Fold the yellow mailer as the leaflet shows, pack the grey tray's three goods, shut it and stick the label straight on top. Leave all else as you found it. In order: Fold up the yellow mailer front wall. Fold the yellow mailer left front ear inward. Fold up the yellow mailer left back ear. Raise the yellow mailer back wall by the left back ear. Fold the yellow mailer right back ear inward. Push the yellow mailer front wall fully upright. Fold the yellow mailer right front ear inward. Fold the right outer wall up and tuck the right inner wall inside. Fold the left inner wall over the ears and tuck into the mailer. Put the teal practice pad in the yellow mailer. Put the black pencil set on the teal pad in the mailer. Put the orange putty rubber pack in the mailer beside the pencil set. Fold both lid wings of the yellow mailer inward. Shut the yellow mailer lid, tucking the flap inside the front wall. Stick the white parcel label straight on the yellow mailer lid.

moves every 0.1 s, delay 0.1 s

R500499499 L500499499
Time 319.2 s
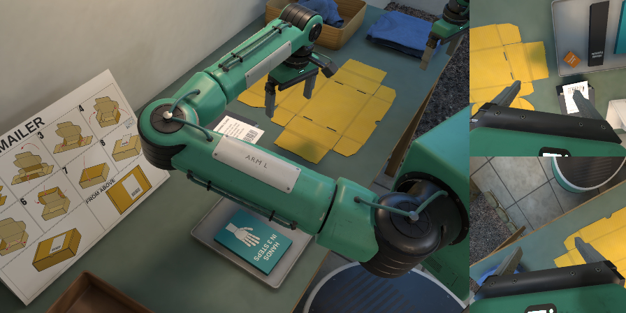C548 R646672505500600500419500441110e737632484 L536667447500600499419500441110e475624378

B499497501
B498491504
B496482509
B493472513
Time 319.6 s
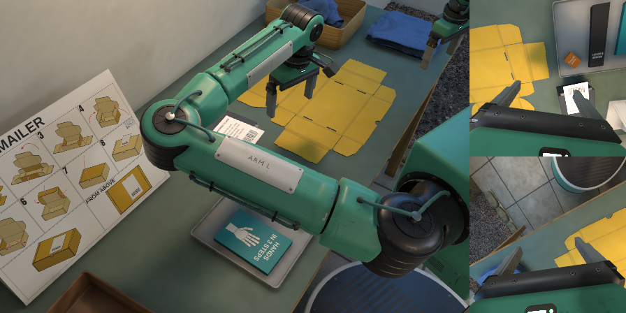C548 R647672506500600500420500440110e737632485 L537667447500600499420500440110e477624378

B491463517
B489456521
B488449524
B487443526
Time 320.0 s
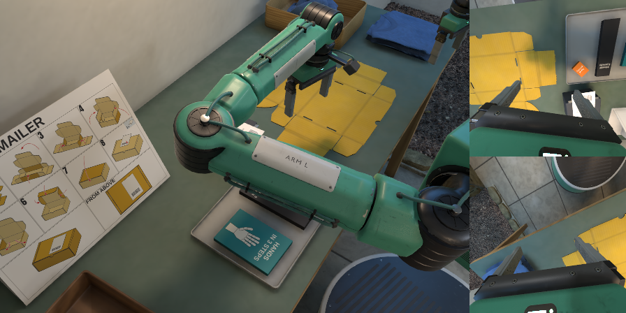C548 R655672514500600500423500436110e745632496 L549667449500600499423500436110e490624377

B486438529
B485435531
B485433532
B485433531
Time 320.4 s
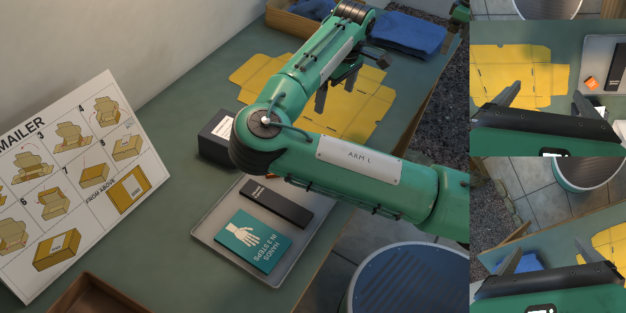C548 R667672527500600500429500429110e758632517 L567667453500600499429500429110e514624376

B485433531
B485434531
B485438529
B486443527
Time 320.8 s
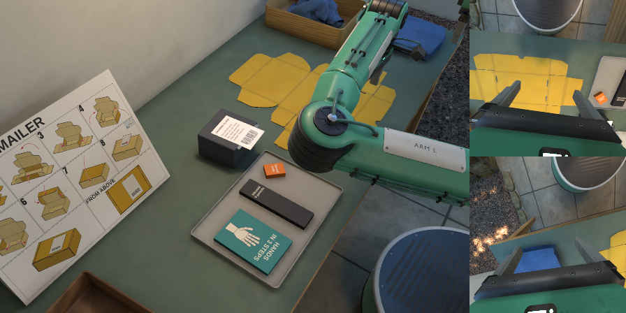C548 R678672543500600500436500423110e769632541 L585667459500600499436500423110e540624377

B488448524
B490455521
B491462518
B492470514
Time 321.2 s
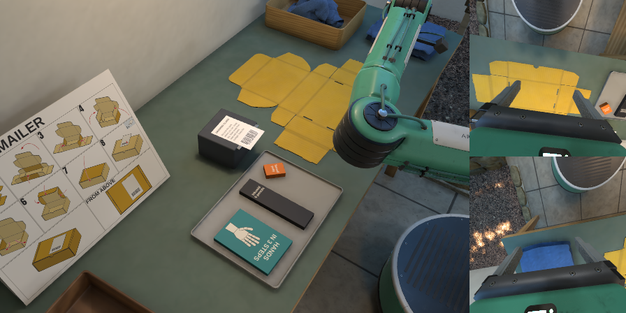C548 R686672555500600500442500419110e777632561 L599667465500600499442500419110e561624380

B495479510
B497489506
L499500498
hold
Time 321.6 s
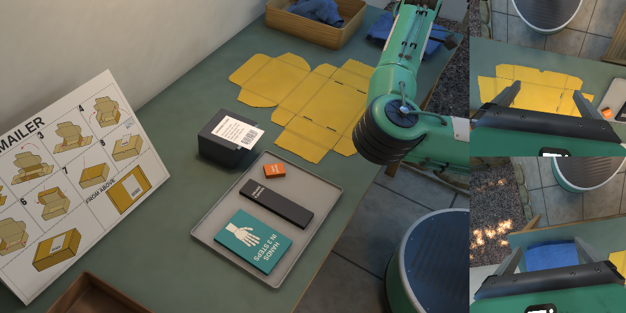C548 R688672559500600500444500417110e780631569 L603667467500600499444500417110e570624382

hold
hold
hold
hold
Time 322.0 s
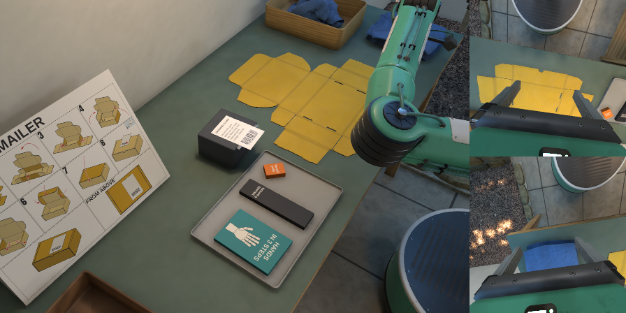C548 R688672559500600500444500417110e780632569 L603667467501600499444500417110e570624382

hold
R492501490500505500494 L491505506499500498491
R484503480500511500482 L482510514497500495475
R474505472500516500500 L473516521495500493500
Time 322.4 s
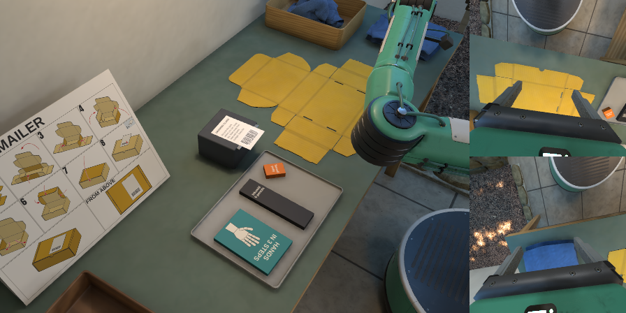C548 R685673555500600500438500422092e776630571 L600669470504600497444500417085e570626384

R469506466500519500489 L467519525494501492485
R467507463500521500500e455481511 L465521527494501491500
R467508461500522500489e451480509 L465520528494500491485
R467507462500521501500e448480505 L465520528494500492500
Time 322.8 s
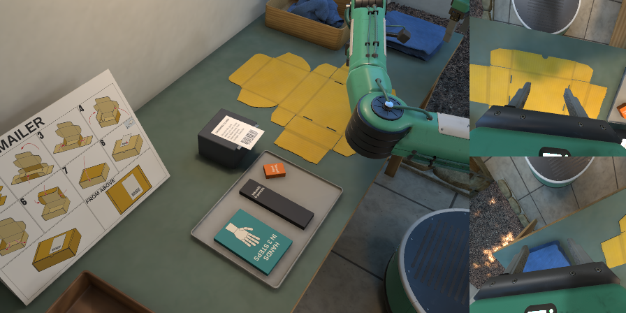C548 R673676542501600500419500441072e763624574 L587677480516598489443500418060e570631393

R467507462500521501489 L465520528495500492487
R467507462500522501500 L467523526495501492500
R466507462500522500488 L471525523495501493500
R466507462499522500500e442488493 L481531515497500496500
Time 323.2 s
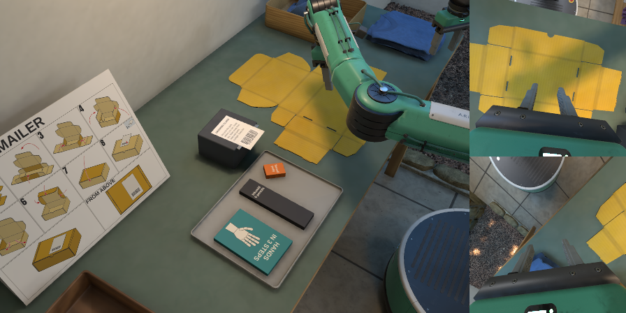C548 R658680526500600501405500470049e740617576 L572687492528594480443500418041e574637409

R467507462499522501489e444489489 L491533506499500498500
R467507462500522501500e446490487 L498522500
R467507462500521501489 L500507499
R467507462500521500500
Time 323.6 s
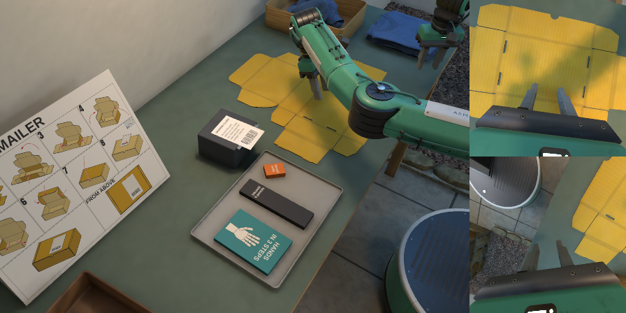C548 R642684508500600500400500506025e709611569 L568698495531592478443500418041e578644418

R467507463500521500488
R467507463500522501500e452497476
R467508463500522501493e453498473
R468509464500521501500e456501472
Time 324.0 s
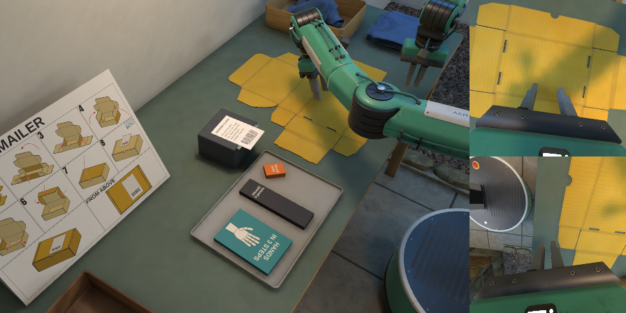C548 R627688492500600500407500537003e688609559 L568698495531593478443500418041e578643418

R470511466500519500495e460504473
R479519475500514500500e470510480
R488525486500508501500e481514489
R496519495
